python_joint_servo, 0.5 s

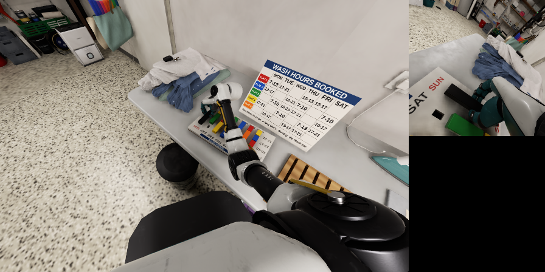R joints 37 7 82 28 -84 -34, 607 -217 782, -1 0 -100, 81 59 0, 19, tips 15 28 124, 24 62 125, 7 62 125, -10 43 56, -22 42 51. Torso joints 277. Base. Head -17 52. Camera 107 -25 1363, 52 -18 -84, -30 -95 3
arm.servo_j([0.651, 0.127, 1.432, 0.495, -1.466, -0.586])
arm.gripper.move(0.019)
arm.move_thumb(0.015, 0.028, 0.124)
arm.move_index(0.024, 0.062, 0.125)
arm.move_middle(0.007, 0.062, 0.125)
arm.move_ring(-0.010, 0.043, 0.056)
arm.move_little(-0.022, 0.042, 0.051)
torso.move(0.277)
base.move(0.000, 0.000, 0.000)
head.move(-0.302, 0.901)

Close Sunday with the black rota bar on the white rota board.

arm.servo_j([0.658, 0.130, 1.449, 0.496, -1.487, -0.577])
arm.gripper.move(0.030)
arm.move_thumb(0.015, 0.024, 0.124)
arm.move_index(0.024, 0.068, 0.125)
arm.move_middle(0.007, 0.068, 0.125)
arm.move_little(-0.021, 0.041, 0.051)
head.move(-0.300, 0.899)
